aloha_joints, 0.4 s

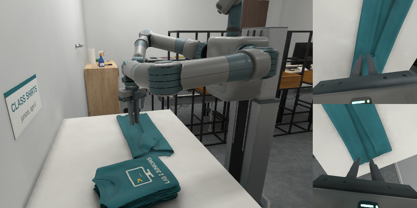R joints 109 50 -123 128 -93 67 17, 482 -256 74, 2 2 -100, 85 -53 1, 37. L joints 88 16 -93 101 -92 88 21, 546 -6 84, -3 1 -100, -90 -43 2, 16. Torso joints 626. Base. Camera 680 928 489, -24 -92 -32, -97 25 0
[1.529, 0.278, -1.616, 1.771, -1.599, 1.535, 0.371, 0.13, 1.903, 0.873, -2.151, 2.230, -1.622, 1.167, 0.295, 0.29, 0.626, 0.000, 0.000, 0.000]

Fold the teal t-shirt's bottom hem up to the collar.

[1.524, 0.125, -1.605, 1.546, -1.580, 1.548, 0.595, 0.18, 1.882, 0.906, -2.139, 2.304, -1.699, 1.177, 0.710, 0.32, 0.627, 0.000, 0.000, 0.000]
